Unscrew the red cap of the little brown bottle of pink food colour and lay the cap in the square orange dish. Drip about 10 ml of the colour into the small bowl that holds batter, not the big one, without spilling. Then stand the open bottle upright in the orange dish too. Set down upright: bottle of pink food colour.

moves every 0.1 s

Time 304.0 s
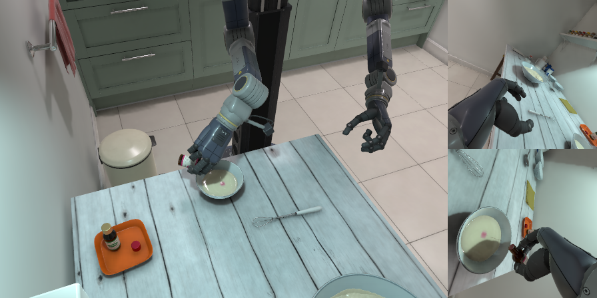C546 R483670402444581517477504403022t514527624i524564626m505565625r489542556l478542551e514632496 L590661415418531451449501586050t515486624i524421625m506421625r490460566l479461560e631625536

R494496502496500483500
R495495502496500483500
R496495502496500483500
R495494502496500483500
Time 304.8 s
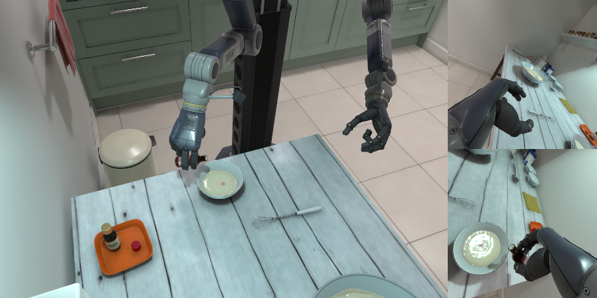C546 R480666403493600505479503402022t514527624i524564626m505565625r489542556l478542551e518631495 L590661415418531451449501586050t515486624i524421625m506421625r490460566l479461560e631625536

R494494502496500482500
R493495502496501482500
R493495501496501484500
R497497501498500490500
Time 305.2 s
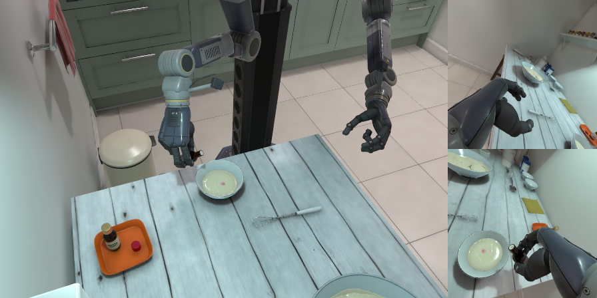C546 R478664403517598498479502402022t514527624i524564626m505565625r489542556l478542551e516632491 L590661415418531451449501586050t515486624i524421625m506421625r490460566l479461560e631625536

R499498501
hold
hold
R495496497498506495500
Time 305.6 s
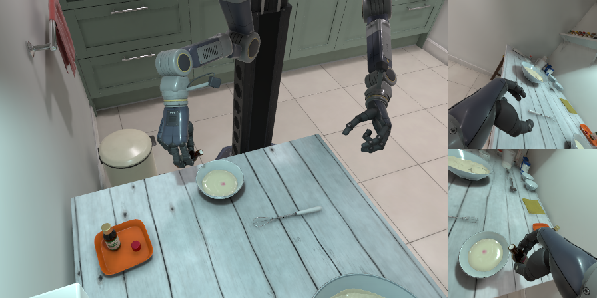C546 R478663403520598498478503403022t514527624i524564626m505565625r489542556l478542551e515633490 L590661415418531451449501586050t515486624i524421625m506421625r490460566l479461560e631625536

R490493493496511490500
R487492492496513490500
R488492491496515491500
R488491489496516492500
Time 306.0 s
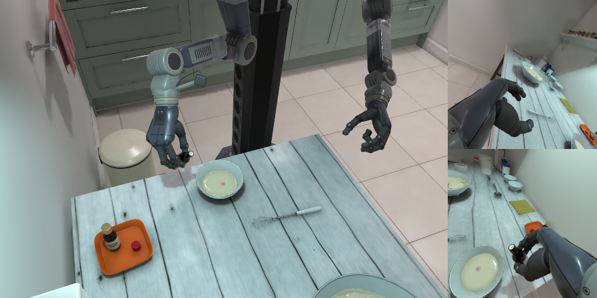C546 R474660399531594488460501408022t514527624i524564626m505565625r489542556l478542551e512633488 L590661415418531451449501586050t515486624i524421625m506421625r490460566l479461560e631625536

R488491489496516493500
R488492490496516494500
R489493490495516494500
R489493489495516494500
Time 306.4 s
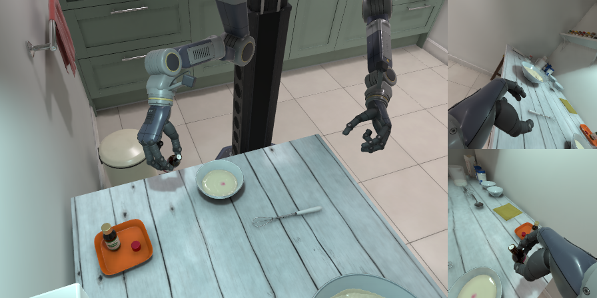C546 R468656392536589471437501423022t514527624i524564626m505565625r489542556l478542551e511634487 L590661415418531451449501586050t515486624i524421625m506421625r490460566l479461560e631625536

R489493490495516495500
R489494490494516495500
R489494490494516495500
R490495490494516495500
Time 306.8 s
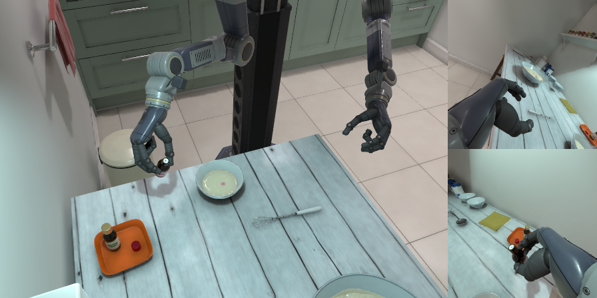C546 R463654387534583455419501441022t514527624i524564626m505565625r489542556l478542551e510634487 L590661415418531451449501586050t515486624i524421625m506421625r490460566l479461560e631625536

R490495490493516496500
R490496490493516496500
R490497489493516497500
R490497489493516497500
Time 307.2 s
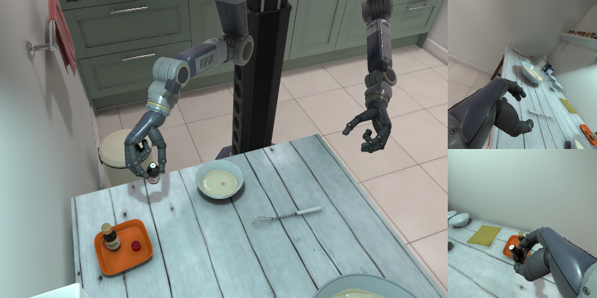C546 R458652381525575439407500462022t514527624i524564626m505565625r489542556l478542551e510634487 L590661415418531451449501586050t515486624i524421625m506421625r490460566l479461560e631625536

R490497490493516497500
R490498490492516498500
R490498489492516499500
R491499489492516499500
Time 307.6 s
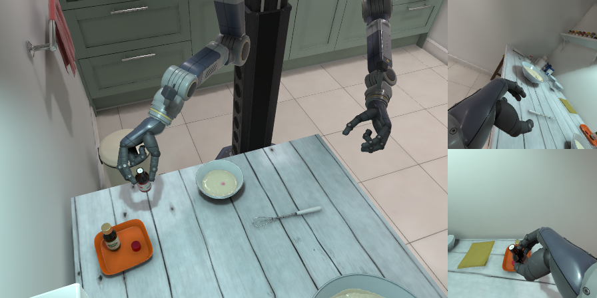C546 R454651376513568428402500483022t514527624i524564626m505565625r489542556l478542551e508634487 L590661415418531451449501586050t515486624i524421625m506421625r490460566l479461560e631625536

R491499489492516499500t505532487i497482493r500501500
R491500489492517499500
R490500489492517500500
R490500489492516501500
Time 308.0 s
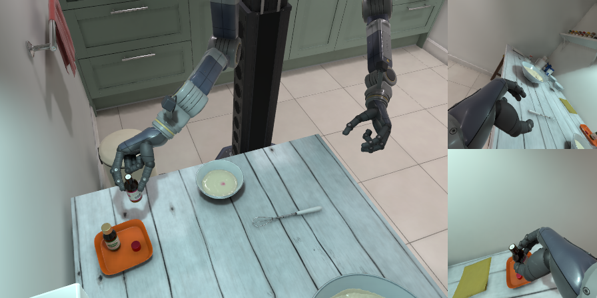C546 R448651369491558419401499510022t515527624i524563626m505565625r490543556l478542551e502634483 L590661415418531451449501586050t515486624i524421625m506421625r490460566l479461560e631625536

R491500489492516501500e477499485
R491500490493515501500
R491500492494513501500
R495500493495510500500
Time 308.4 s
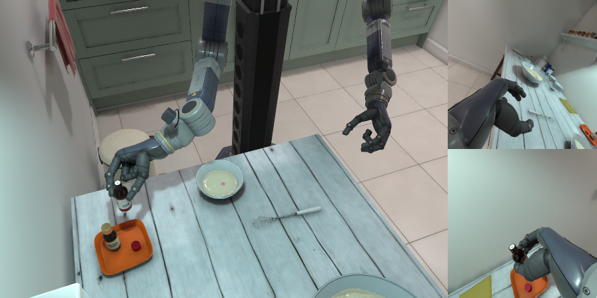C546 R444651365473549417405499531022t515527624i524563626m505565625r490543556l478542551e493634476 L590661415418531451449501586050t515486624i524421625m506421625r490460566l479461560e631625536

R496500495496508500500
R498499498
R500499500499501500500
R500499501
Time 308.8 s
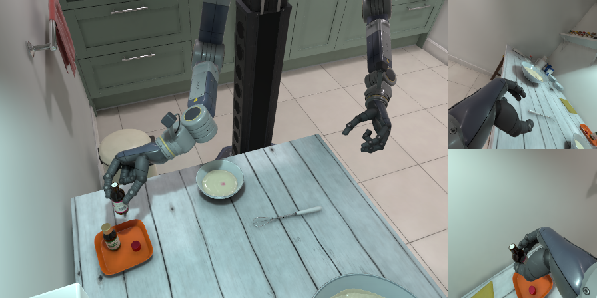C546 R443651363468547418407500536022t515527624i524563626m505565625r490543556l478542551e490633473 L590661415418531451449501586050t515486624i524421625m506421625r490460566l479461560e631625536

hold
R500501501
R500509501500499500500
R500518501
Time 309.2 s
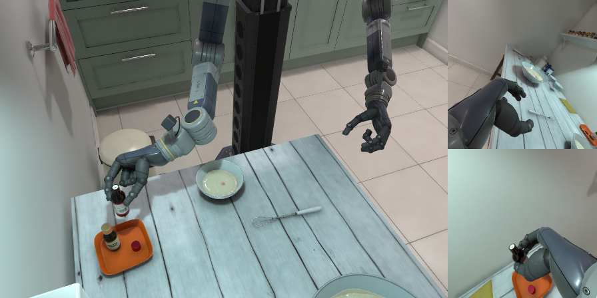C546 R443654363469547417406500535022t515527624i524563626m505565625r490543556l478542551e490633473 L590661415418531451449501586050t515486624i524421625m506421625r490460566l479461560e631625536

R499525501501498499500
R500529501501497499500t503532488m501486494
R499530501
R500530501501498500500
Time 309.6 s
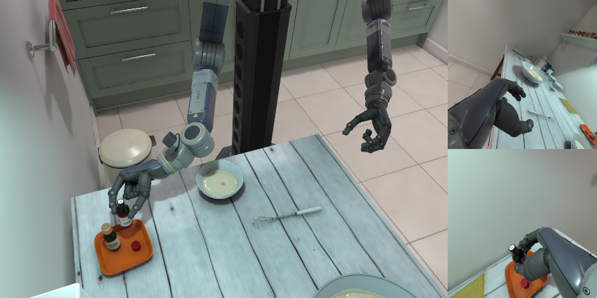C546 R443668363471548417405500533022t514527624i524563625m507565625r490543556l478542551e490633473 L590661415418531451449501586050t515486624i524421625m506421625r490460566l479461560e631625536

R500527501
R500524501500499500500
R500518501
R500514500e505500495
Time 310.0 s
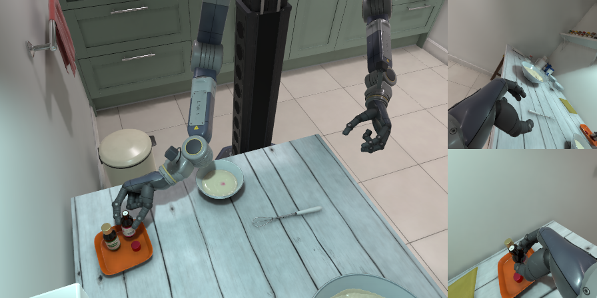C546 R443678363473548417405500531022t514527624i524563625m508565625r490543556l478542551e489632471 L590661415418531451449501586050t515486624i524421625m506421625r490460566l479461560e631625536

R500508499e516502494
R501505500t505533487e521502495
R500505503e522501496
R499504503e520501496
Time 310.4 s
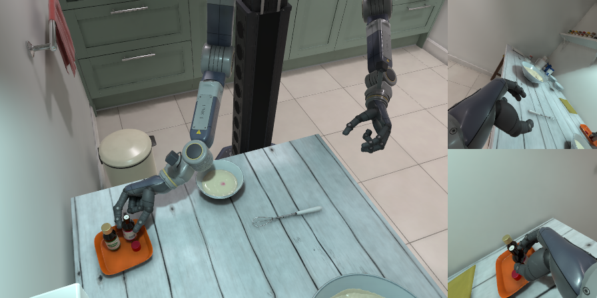C546 R443681363473549417405500531022t514527624i524563625m508565625r490543556l478542551e497633469 L590661415418531451449501586050t515486624i524421625m506421625r490460566l479461560e631625536

R500503503e516501496
Re509500498
R499500502t506532487m498486494
hold
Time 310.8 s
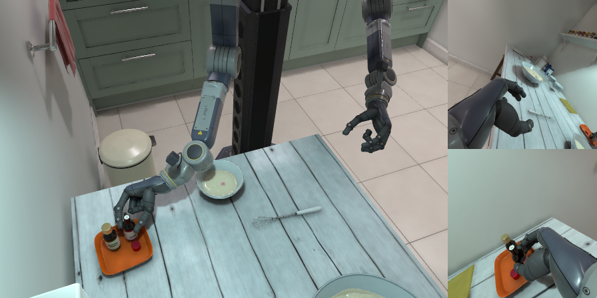C546 R443681363473548417405500531022t515527624i524563625m507565625r490543556l478542551e502633468 L590661415418531451449501586050t515486624i524421625m506421625r490460566l479461560e631625536

R499500501
Rt503524492i497487496m499490496
Rt500507498i499496499m500497499
Rt499499500i500501500m501501500
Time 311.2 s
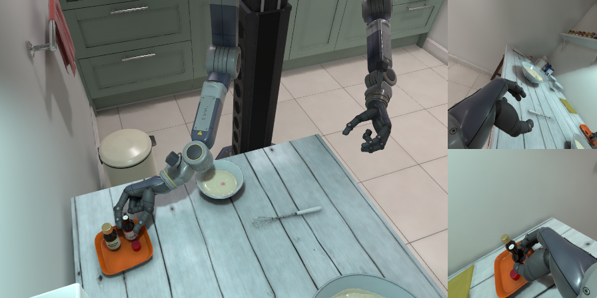C546 R443681363473549417405500531024t515526624i524564626m506565625r490543556l478542551e501633468 L590661415418531451449501586050t515486624i524421625m506421625r490460566l479461560e631625536

Rt500498500i501502500m501502500
Rt500497500i500503500m500503500
Rt500497500i500504500m500504500
Rt500492500i500510500m500510500r500500503l500500503
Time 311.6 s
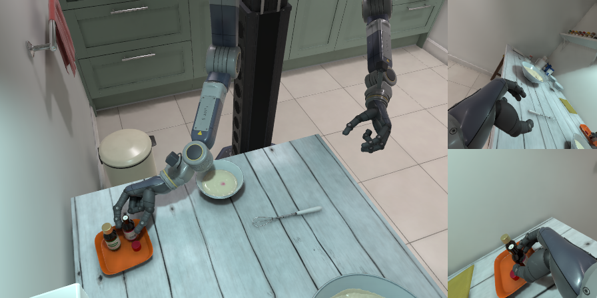C546 R443682363473549417405500531030t515523624i524568626m507568625r490543556l478542551e501633468 L590661415418531451449501586050t515486624i524421625m506421625r490460566l479461560e631625536

Rt500494500m500508500r500498506l501498505
Ri499506499r500499504l500499503
Rr500498505l501498504
R500499502l501499504
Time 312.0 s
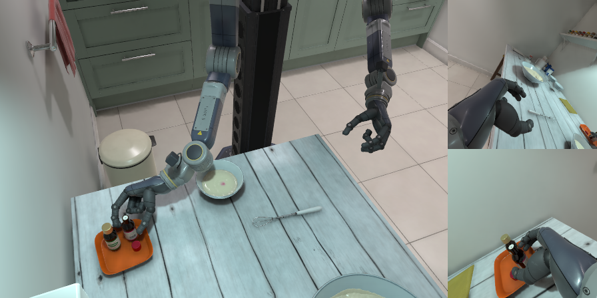C546 R443682363473549417405500531044t515517624i524576625m507576625r490541562l478540556e501633468 L590661415418531451449501586050t515486624i524421625m506421625r490460566l479461560e631625536

R501497505r500498504l501499503
R503494509r500500502l500500502
R505490516r500500502
R506485521
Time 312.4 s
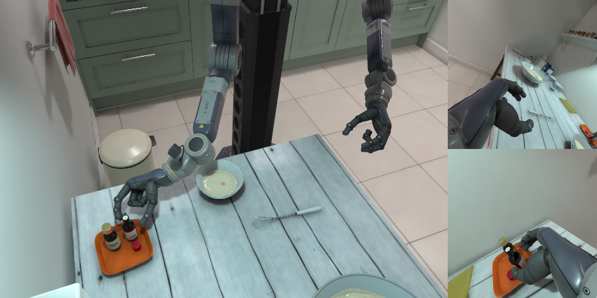C546 R444678368473549417405500531045t515517624i523577625m507576625r490540566l478539559e502634473 L590661415418531451449501586050t515486624i524421625m506421625r490460566l479461560e631625536

R507477525
R508470525
R507466522
R505465518
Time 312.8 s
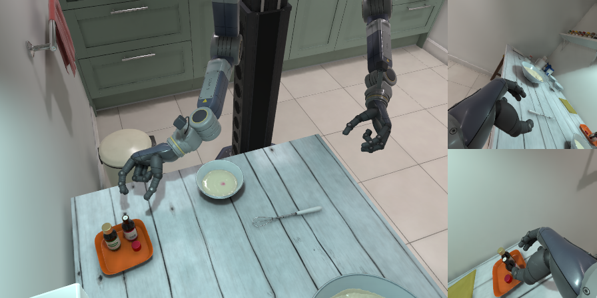C546 R448665378473549417405500531045t515517624i523577625m507576625r490540566l478539560e504634486 L590661415418531451449501586050t515486624i524421625m506421625r490460566l479461560e631625536

R504467515
R504471513
R503477510
R501483508
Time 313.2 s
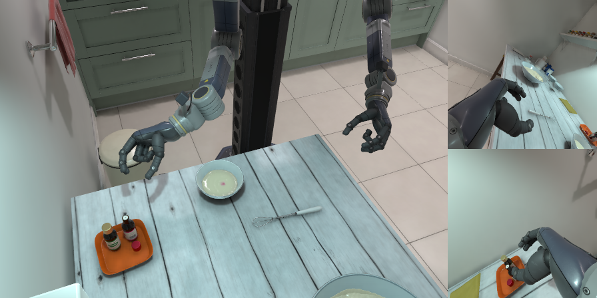C546 R450653383473549417405500531045t515517624i523577625m507576625r490540566l478539560e504633493 L590661415418531451449501586050t515486624i524421625m506421625r490460566l479461560e631625536

R500491505
hold
hold
hold
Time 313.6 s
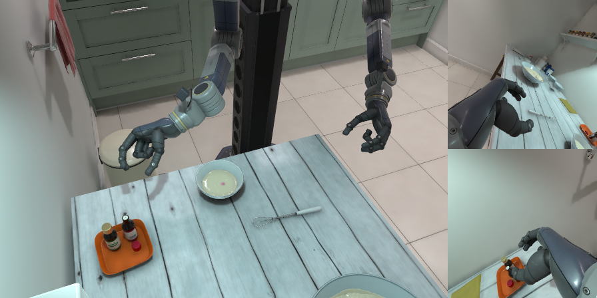C546 R450652384473549417405500531045t515517624i523577625m507576625r490540566l478539560e504633494 L590661415418531451449501586050t515486624i524421625m506421625r490460566l479461560e631625536

hold
hold
R500499501
hold
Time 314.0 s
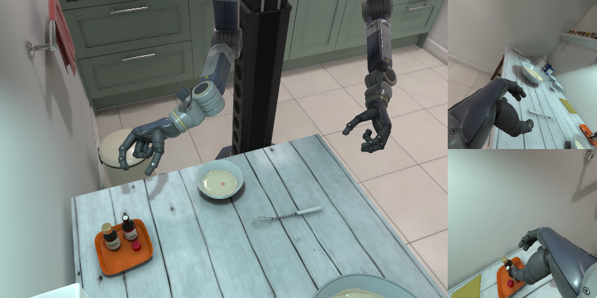C546 R450652384473549417405500531045t515517624i523577625m507576625r490540566l478539560e504633494 L590661415418531451449501586050t515486624i524421625m506421625r490460566l479461560e631625536

hold
hold
hold
hold
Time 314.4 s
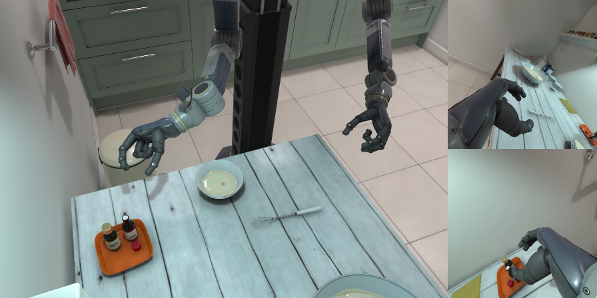C546 R450652384473549417405500531045t515517624i523577625m507576625r490540566l478539560e504633494 L590661415418531451449501586050t515486624i524421625m506421625r490460566l479461560e631625536

hold
hold
hold
hold
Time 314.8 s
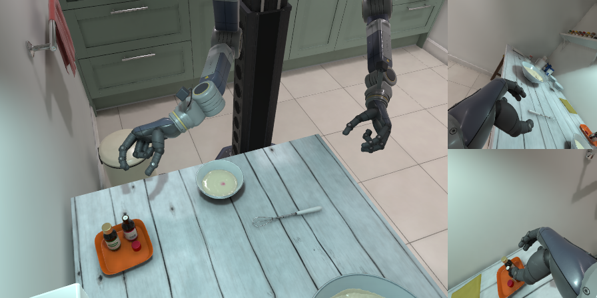C546 R450652384473548417405500531045t515517624i523577625m507576625r490540566l478539560e504633494 L590661415418531451449501586050t515486624i524421625m506421625r490460566l479461560e631625536

done
